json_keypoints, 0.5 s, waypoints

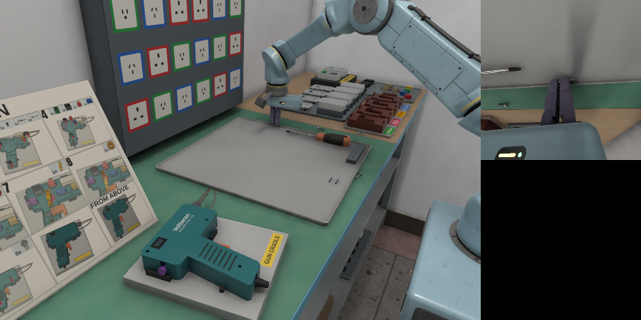R 659 -240 24, 0 0 -100, 98 20 0, 2. Base. Camera 200 674 414, 48 -75 -46, -84 -55 1
{"arm": {"points": [659.3, -240.0, 144.2, 648.5, -242.7, 24.2, 670.5, -238.3, 24.2]}, "base": [0.0, 0.0, 0.000]}

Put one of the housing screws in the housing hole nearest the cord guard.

{"arm": {"points": [659.7, -218.8, 143.4, 649.9, -221.3, 23.4, 669.6, -217.3, 23.4]}}
